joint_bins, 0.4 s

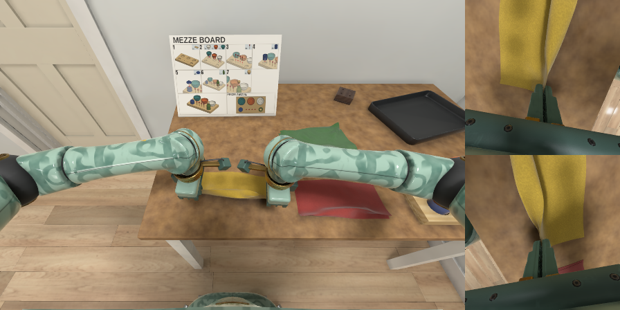R joints 69 33 -85 118 92 -111 33, 398 -109 46, 12 -1 -99, 99 -7 12, 2. L joints 69 32 -84 114 92 -108 20, 415 100 46, 12 -2 -99, -99 9 -12, 2. Torso joints 314. Base. Head 0 52. Camera 151 0 543, 62 0 -78, 0 -100 0

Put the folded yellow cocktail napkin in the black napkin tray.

143 128 132 127 142 122 130 10 140 127 132 126 140 123 128 9 128 128 128 128 128 128
